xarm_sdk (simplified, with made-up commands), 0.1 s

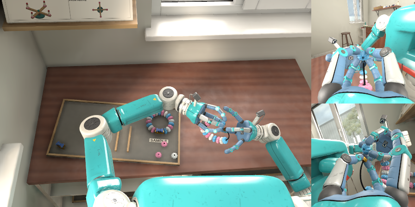R 343 -104 224, -16 89 42, 38 45 -81, 6, tips 0 -8 122, 76 0 122, 0 11 123, -76 0 122. L 355 -83 246, -55 -83 5, -59 44 68, 22, tips 0 18 123, 17 0 122, 0 -18 122, -18 0 123. Base. Camera -138 196 1080, 57 -5 -82, -3 -100 4
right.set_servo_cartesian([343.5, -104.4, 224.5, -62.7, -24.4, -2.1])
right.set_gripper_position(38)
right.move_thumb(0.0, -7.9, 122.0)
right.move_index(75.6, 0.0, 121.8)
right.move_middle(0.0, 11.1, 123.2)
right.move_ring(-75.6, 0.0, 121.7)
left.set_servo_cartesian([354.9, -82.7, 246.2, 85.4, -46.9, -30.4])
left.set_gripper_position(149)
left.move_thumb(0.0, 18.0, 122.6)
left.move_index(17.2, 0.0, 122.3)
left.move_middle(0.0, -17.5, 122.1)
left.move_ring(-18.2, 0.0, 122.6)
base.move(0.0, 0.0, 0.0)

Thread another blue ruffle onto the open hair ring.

right.set_servo_cartesian([343.4, -104.4, 224.5, -62.6, -24.4, -2.1])
right.set_gripper_position(0)
right.move_thumb(0.0, -0.9, 117.8)
right.move_index(74.8, 0.0, 121.7)
right.move_middle(0.0, 1.3, 118.5)
right.move_ring(-75.0, 0.0, 122.1)
left.set_servo_cartesian([356.0, -82.8, 242.4, 88.4, -46.6, -32.1])
left.set_gripper_position(48)
left.move_thumb(0.0, 14.1, 121.0)
left.move_index(11.7, 0.0, 120.0)
left.move_middle(0.0, -12.1, 119.7)
left.move_ring(-11.7, 0.0, 119.9)
